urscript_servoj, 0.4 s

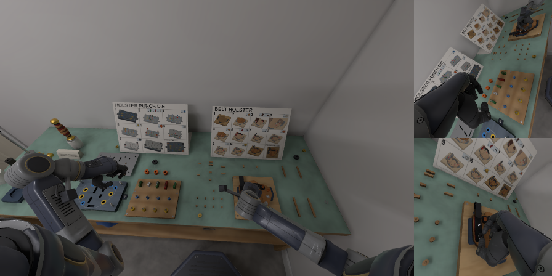R joints 69 31 -124 99 -12 -78 89, 399 -157 43, 0 0 -100, 89 -45 0, 3, tips 17 33 107, 19 58 108, 7 44 66, -10 42 59, -22 41 53. L joints 63 19 -16 109 48 -115 -60, 359 356 233, 0 0 -100, -78 63 0, 10, tips 17 -29 107, 18 -65 108, 6 -44 74, -10 -40 66, -22 -39 59. Torso joints 729. Base. Head 3 48. Camera 111 5 769, 67 3 -74, 5 -100 0
servoj([1.1981, 0.5459, -2.1593, 1.7259, -0.2044, -1.3628, 1.5510]) # right
rq_move(248) # right
set_thumb([0.017, 0.033, 0.107]) # right
set_index([0.019, 0.058, 0.108]) # right
set_middle([0.007, 0.044, 0.066]) # right
set_ring([-0.010, 0.042, 0.059]) # right
set_little([-0.022, 0.041, 0.053]) # right
servoj([1.0968, 0.3400, -0.2830, 1.9099, 0.8376, -2.0081, -1.0465]) # left
rq_move(227) # left
set_thumb([0.017, -0.029, 0.107]) # left
set_index([0.018, -0.065, 0.108]) # left
set_middle([0.006, -0.044, 0.074]) # left
set_ring([-0.010, -0.040, 0.066]) # left
set_little([-0.022, -0.039, 0.059]) # left
set_torso([0.729])
set_base([0.000, 0.000, 0.0000])
set_head([0.0519, 0.8375])

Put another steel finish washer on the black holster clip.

servoj([1.1984, 0.5437, -2.1632, 1.7160, -0.2078, -1.3548, 1.5563]) # right
rq_move(254) # right
set_thumb([0.017, 0.036, 0.105]) # right
set_index([0.019, 0.054, 0.106]) # right
set_little([-0.021, 0.041, 0.054]) # right
set_ring([-0.010, -0.040, 0.065]) # left
set_little([-0.021, -0.039, 0.059]) # left
set_head([0.0541, 0.8379])
